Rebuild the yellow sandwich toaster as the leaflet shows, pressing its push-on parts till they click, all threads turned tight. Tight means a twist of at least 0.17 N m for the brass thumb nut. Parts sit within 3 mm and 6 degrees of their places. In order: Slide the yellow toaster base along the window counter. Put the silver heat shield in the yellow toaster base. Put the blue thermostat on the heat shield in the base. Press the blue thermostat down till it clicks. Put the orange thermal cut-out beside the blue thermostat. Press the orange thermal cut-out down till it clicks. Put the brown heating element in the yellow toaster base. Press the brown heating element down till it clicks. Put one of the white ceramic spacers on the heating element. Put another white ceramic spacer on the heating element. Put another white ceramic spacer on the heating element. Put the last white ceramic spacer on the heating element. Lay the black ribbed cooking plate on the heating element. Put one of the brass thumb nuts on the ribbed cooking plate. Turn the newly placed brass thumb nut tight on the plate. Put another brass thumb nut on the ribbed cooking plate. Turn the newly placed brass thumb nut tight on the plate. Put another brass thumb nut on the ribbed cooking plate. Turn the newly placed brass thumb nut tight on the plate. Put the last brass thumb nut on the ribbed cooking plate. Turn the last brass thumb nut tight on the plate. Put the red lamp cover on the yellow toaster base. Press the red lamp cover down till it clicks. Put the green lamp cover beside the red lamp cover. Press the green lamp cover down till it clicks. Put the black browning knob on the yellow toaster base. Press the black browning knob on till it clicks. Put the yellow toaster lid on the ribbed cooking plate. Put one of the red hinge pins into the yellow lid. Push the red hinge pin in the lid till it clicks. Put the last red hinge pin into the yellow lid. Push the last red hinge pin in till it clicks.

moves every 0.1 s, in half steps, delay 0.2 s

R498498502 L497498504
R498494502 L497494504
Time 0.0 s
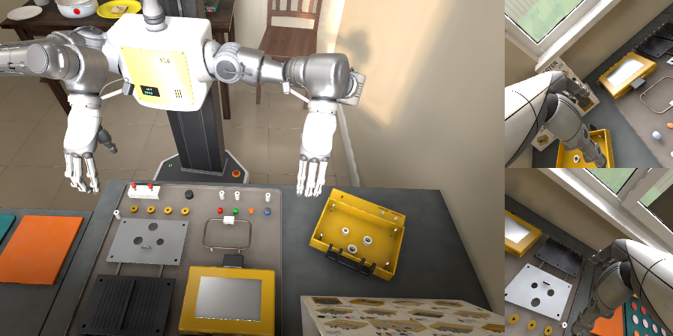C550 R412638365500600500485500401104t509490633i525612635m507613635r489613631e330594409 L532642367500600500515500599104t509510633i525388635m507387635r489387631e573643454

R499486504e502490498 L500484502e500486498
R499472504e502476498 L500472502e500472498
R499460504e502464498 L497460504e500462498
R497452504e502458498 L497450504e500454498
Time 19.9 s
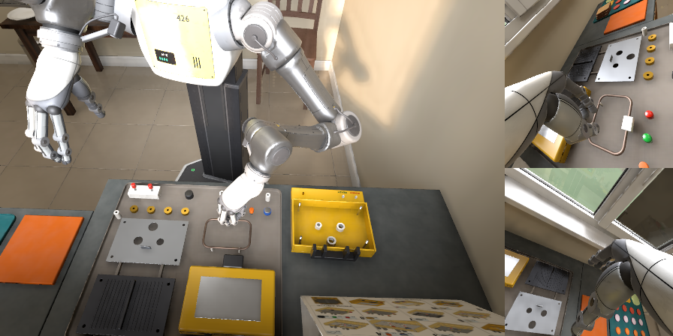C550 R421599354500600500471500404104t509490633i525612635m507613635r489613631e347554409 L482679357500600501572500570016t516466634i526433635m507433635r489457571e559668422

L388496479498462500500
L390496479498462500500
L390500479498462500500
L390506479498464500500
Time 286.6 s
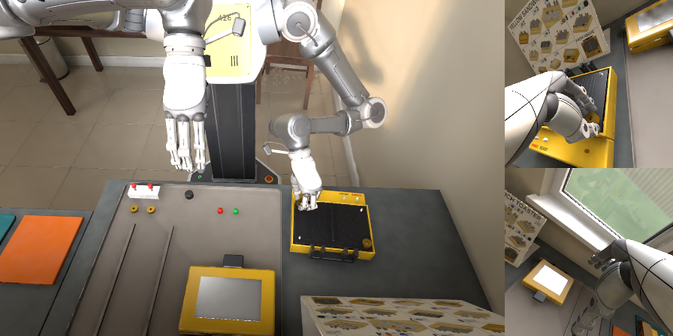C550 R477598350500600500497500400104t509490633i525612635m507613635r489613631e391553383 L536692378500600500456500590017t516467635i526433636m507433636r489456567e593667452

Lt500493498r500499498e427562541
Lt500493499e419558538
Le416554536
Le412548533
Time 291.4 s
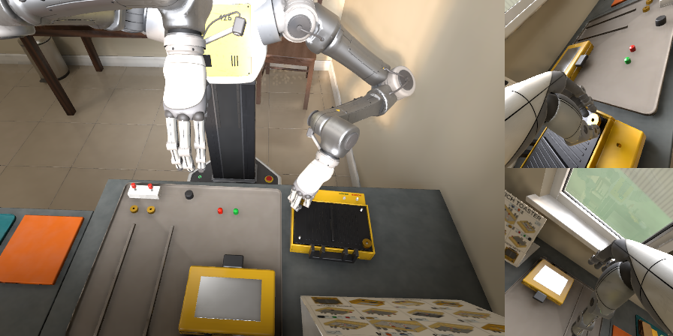C550 R477598350500600500497500400104t509490633i525612635m507613635r489613631e391553383 L537690378499600500558500581022t515469634i526431635m507430635r489456566e612646461

L498504500498380498500t500501500r500501504
L495508503500390498500t500498500i500502500m500502500r500500503
L493508505500432498500t501495500i500505500m500505500
L495508503i500505500m500505500
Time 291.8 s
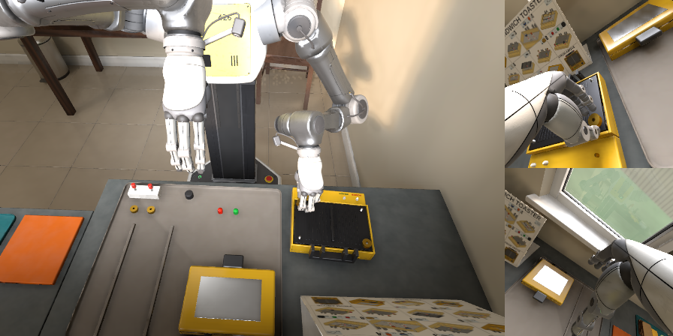C550 R477598350500600500497500400104t509490633i525612635m507613635r489613631e391553383 L537690378499600499475500597026t515470634i526428635m507428635r489457570e586675466

L500506502501496496500t501496500i500505500m500505500
L500502502t500499500i500501500m500501500
L498500502500498498500t500495499i499503499m500502499r500500499
L498500502500506500500r500500497
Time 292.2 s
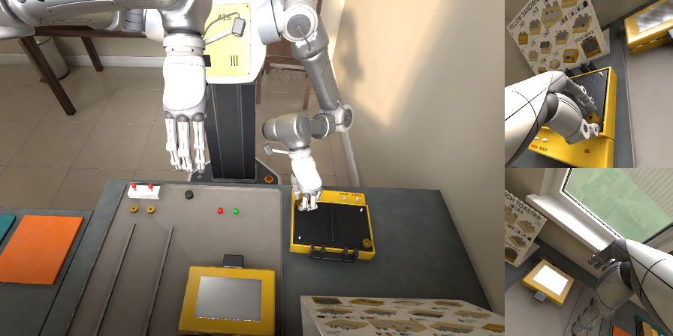C550 R477598350500600500497500400104t509490633i525612635m507613635r489613631e391553383 L537692378500600499456501590019t516467634i526433636m507432636r489456571e574681463

L500500502500548500500t501493498i499504499m500504498e566464516
L500500502500592500500t501493498m500504499r500500497
L502500502500614500500t500494499r500500497
L500498502500618502500r500500497
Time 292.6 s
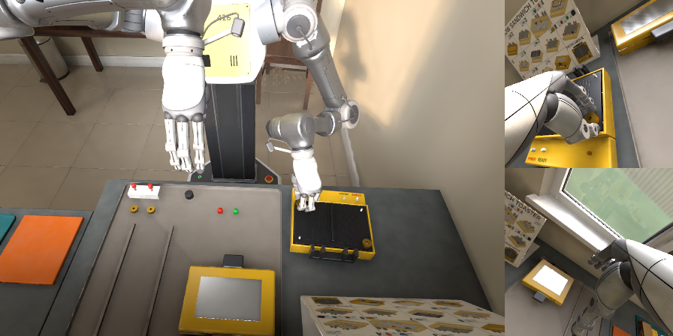C550 R477598350500600500497500400104t509490633i525612635m507613635r489613631e391553383 L536692378501600500478500598018t516467634i525434635m507432635r489456568e579679464

L500498502499618504500
L500500502501618504500r500499498
L500498500502618502500
L500496500499608504500t500495499i500501500m500503499e543374405
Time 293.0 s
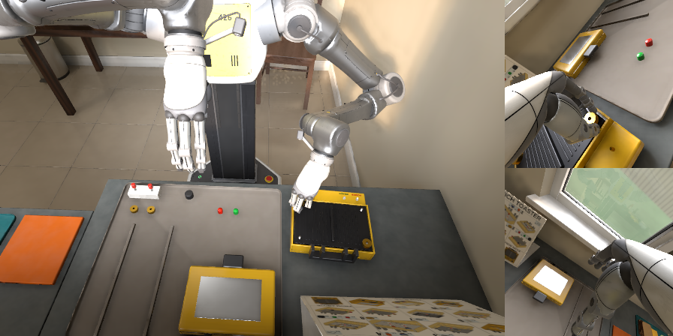C550 R477598350500600500497500400104t509490633i525612635m507613635r489613631e391553383 L536692378501600500561499579017t516467635i525434635m507432636r490456565e608653464

L500492500499568504500t500498500m500501500r500500501
L500490500499518504500t500500499i500499500m500499500r500501501
L500486500502460502500t500500499m500499500
L498484502502412500500t500500499i500499500m500499500e484572566
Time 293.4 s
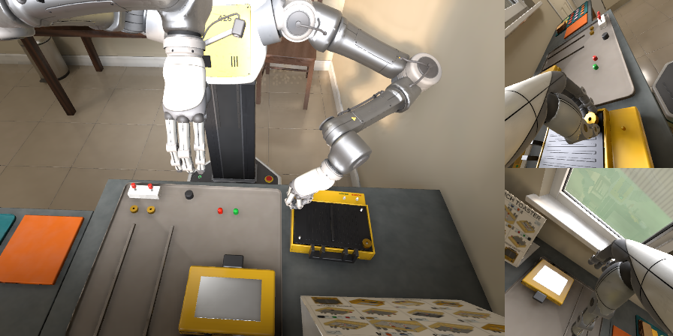C550 R477599349500600500497500400104t509490633i525612635m507613635r489613631e391553383 L536692378500600499596500529019t515468635i525434636m507432636r489456565e619628448

L495488503500390500500t500501500i500499499m500499499e453626582
L498494502498382500500t499503501i500497500m500497500e420654571
L498498500496380497500t499504501i500496500m500496500r500500501
L498498500498380498500t500502500r500500504
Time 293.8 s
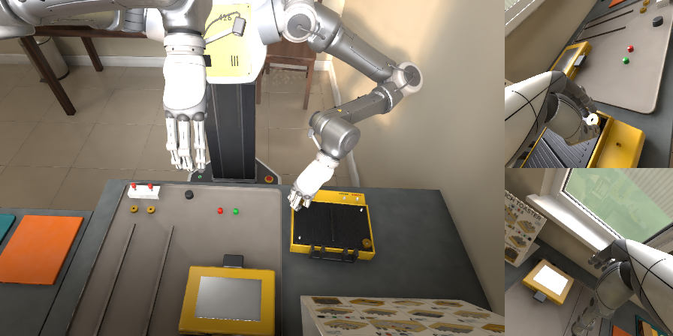C550 R477598350500600500497500400104t509490633i525612635m507613635r489613631e391553383 L536690378499600501551500586022t515469634i526431635m507430635r489456565e611649462

L498502502498380498500i500498500m500499500r500500505
L498506502499386496500t501496500i500502500m500503500r500500505
L495508503501426496500t501494500i500506500m500506500
L495508503m500506500
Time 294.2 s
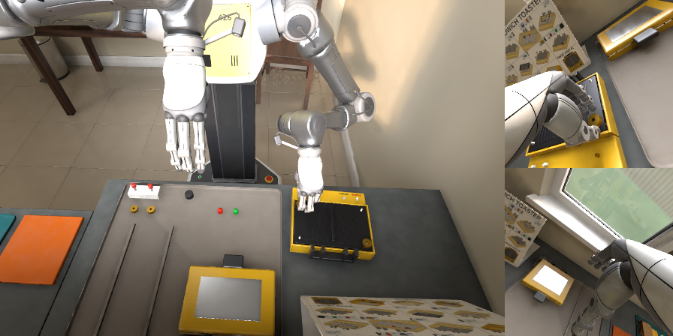C550 R477598350500600500497500400104t509490633i525612635m507613635r489613631e391553383 L537691378499600499468500595026t515470634i526428636m507428636r489457570e583676463

L497506504t500499500i500506500m500506500
L500504502500500498500t500497499i500502499m500502499
Lt501493498i499503499m500503498r500500498
L497500504500500500500t501492498r500500497
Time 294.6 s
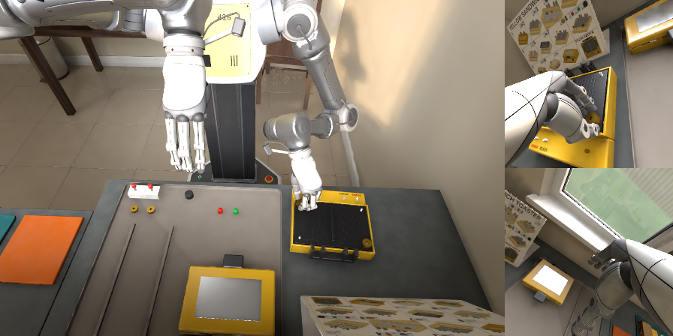C550 R477598350500600500497500400104t509490633i525612635m507613635r489613631e391553383 L537692378500600499456500590019t515468635i526433636m507433637r489456571e578679462

Lt501493498r500500497
Lr500500497
Lt500494499i499504499r500500497
hold
L498500502500522500500t500494499r500499497e532482503
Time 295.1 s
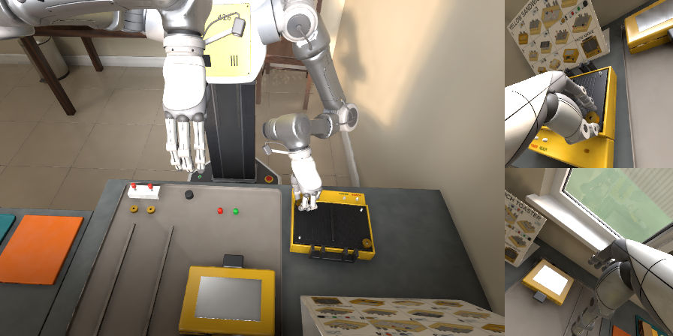C550 R477598350500600500497500400104t509490633i525612635m507613635r489613631e391553383 L536692378500600499456500590018t516466634i526433636m507432636r489456568e578679462

L498500500500566500500
L500500500500602500500
L500498502500616502500
L500498502500618502500
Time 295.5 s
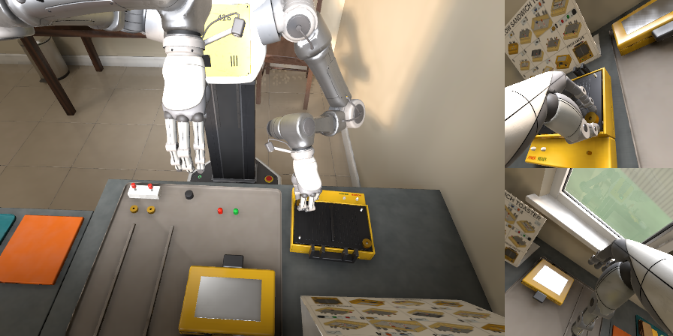C550 R477598350500600500497500400104t509490633i525612635m507613635r489613631e391553383 L536692378501600500486500599018t516467635i525434636m507432635r489455564e593669465

L498500502500618502500
L498498502499616504500
L500498500501612504500
L502496498499594504500t500496499i500501500m500502500
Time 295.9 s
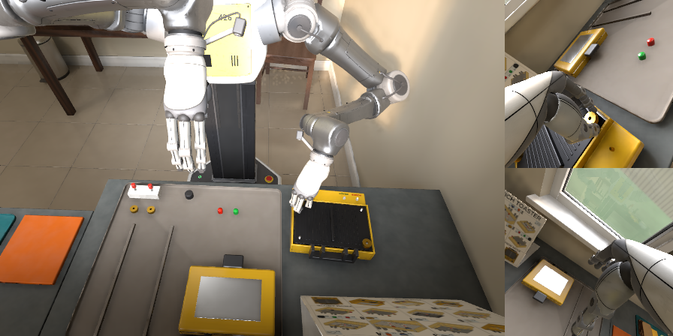C550 R477598350500600500497500400104t509490633i525612635m507613635r489613631e391553383 L536692378502600500560499580018t516467635i525434635m507432635r489455564e613646460

L500492498499552504500t500499500i500499500m500501500
L500488500500500502500t500501500m500499500
L500486500500446500500i500499500e498536542
L497486504500408500500t500501500i500499500e483588572
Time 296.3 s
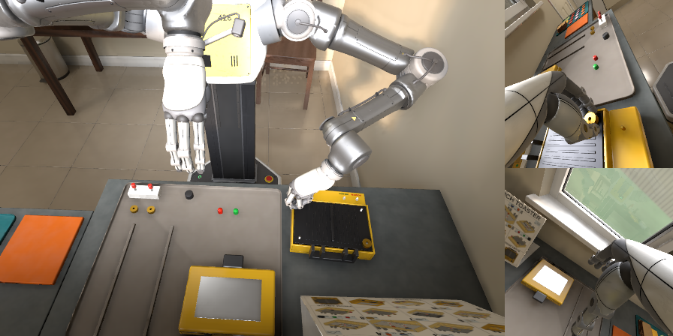C550 R477599349500600500497500400104t509490633i525612635m507613635r489613631e391553383 L536692378500600500596500529019t515468635i525434636m507432636r489455564e620622445

L497490504500390500500m500499500e457634581
L498494502498382500500t499504500i499497500m500496500
L498498500498380498500
L498500500498380498500i500497500m500498500r500501503
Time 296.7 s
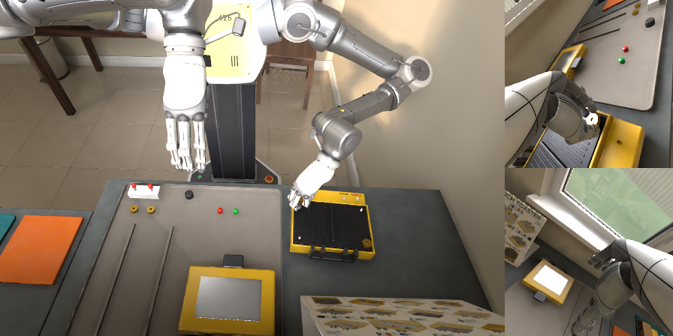C550 R477598350500600500497500400104t509490633i525612635m507613635r489613631e391553383 L536690379500600501565500576021t515469635i525432636m507430636r489455564e617638458

L498502500498382498500t500500499r500501505
L496506501499392496500t501495500i501504500m500504500r500501507
L493508503499436496500t501493500i501506500m500506500
L495510503t501495500i501506499m500506499
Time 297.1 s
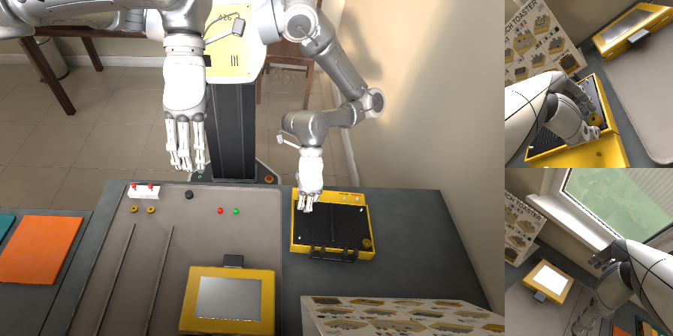C550 R477598350500600500497500400104t509490633i525612635m507613635r489613631e391553383 L537690378498600500483500599028t515472635i525429636m507427636r490456567e593669462

L500506502t501495500i500502500m500507500
L500502502502500498500t500496499i499503499m499503499
L498500502502498500500t501493498i499504499m499503498r500500497
L498500502500510500500t501494498
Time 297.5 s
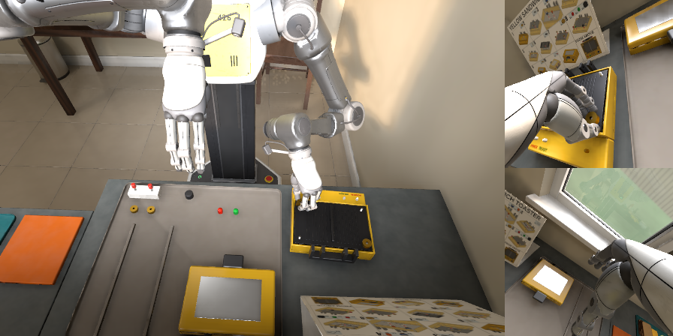C550 R477598350500600500497500400104t509490633i525612635m507613635r489613631e391553383 L536692378500600499456501590018t516467635i526433636m507432636r490457571e582677460

L500500502500552500500r500500497e570454517
L500500502500594500500t500494498r500500497
L500500502500614500500
L500498502500618502500t500494499r500499497e628350497
